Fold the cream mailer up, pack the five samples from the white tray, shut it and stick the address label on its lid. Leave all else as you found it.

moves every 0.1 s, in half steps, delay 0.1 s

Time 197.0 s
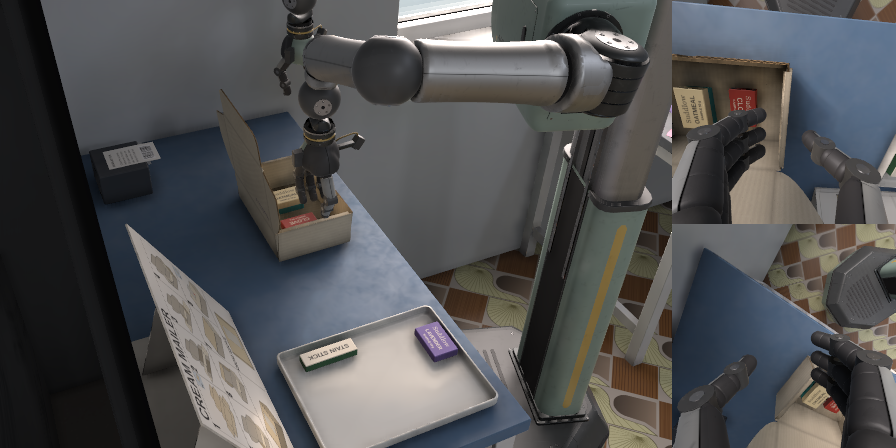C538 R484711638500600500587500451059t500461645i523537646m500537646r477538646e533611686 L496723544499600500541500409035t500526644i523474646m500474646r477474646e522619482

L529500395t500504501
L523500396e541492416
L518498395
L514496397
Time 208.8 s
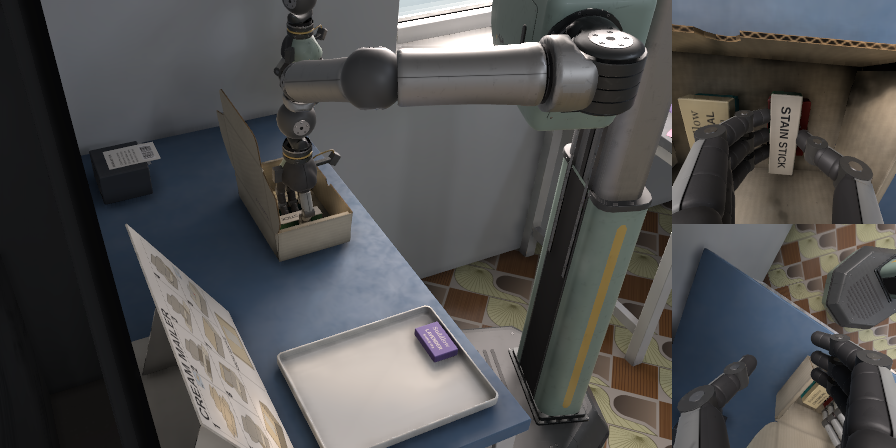C538 R484711638500600500587500451059t500461645i523537646m500537646r477538646e533610685 L484744566500600500541500409027t500522644i523478647m500478647r477478647e517635511

Lt500500499i500499499m500499499r500499499
Li500499500m500499500r500499500
Lt500502500i500497500m500497500r500497500
Lt500502500
Lm500498500
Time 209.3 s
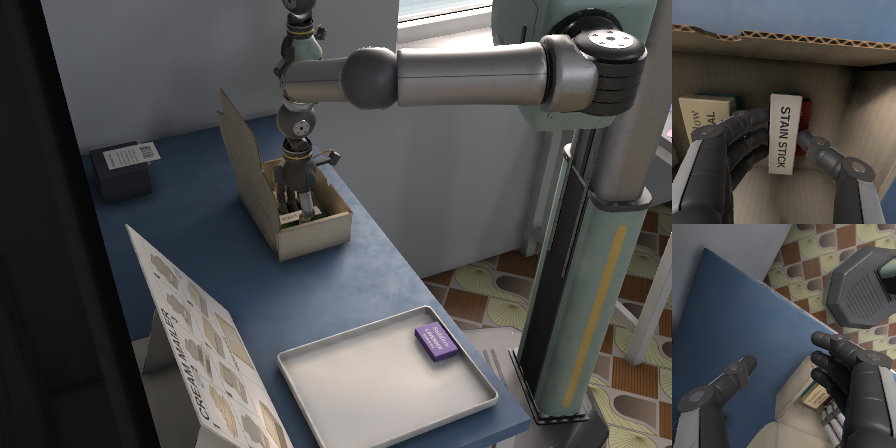C538 R484711638500600500587500451059t500461645i523537646m500537646r477538646e533610685 L484744566500600500541500409031t500524644i523475646m500475646r477475646e517635511

Lt500502500
Lt500503500m500499500r500499500
Lt500503501
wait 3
Li500499500
L503498496
hold
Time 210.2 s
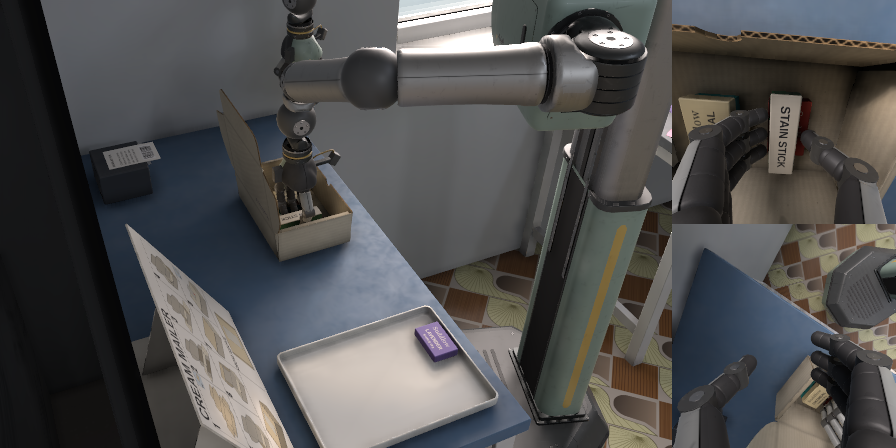C538 R484711638500600500587500451059t500461645i523537646m500537646r477538646e533610685 L484744566500600500541500409036t500528645i523474646m500474646r477474647e517635511

hold
hold
L504468498
L504440498
L501426497
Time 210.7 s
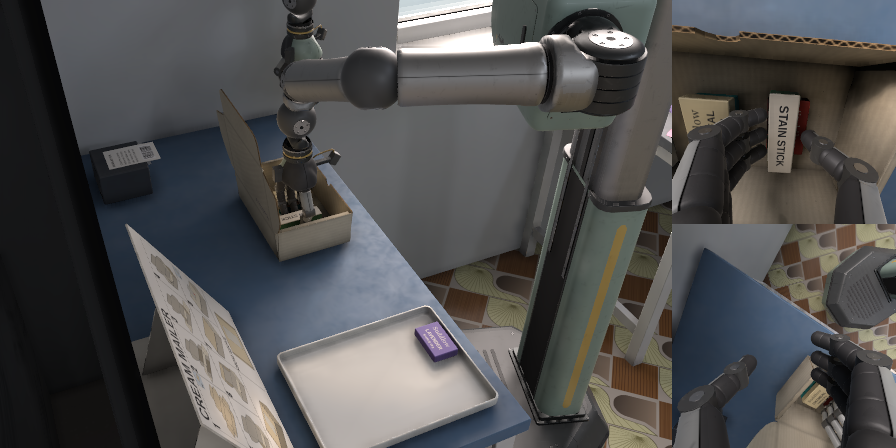C538 R484711638500600500587500451059t500461645i523537646m500537646r477538646e533610685 L484740566500600500542500409036t500528645i523473646m500474646r477474647e517631509

L506430494t500502500i500498500m500498500r500498500
L517432477t500505500i500495500m500494500r500494500
L533440457t500509500i500492500m500491500r500491500e507456446
L550464432500502500500t500511500i500490500m500489500r500489500e511468428
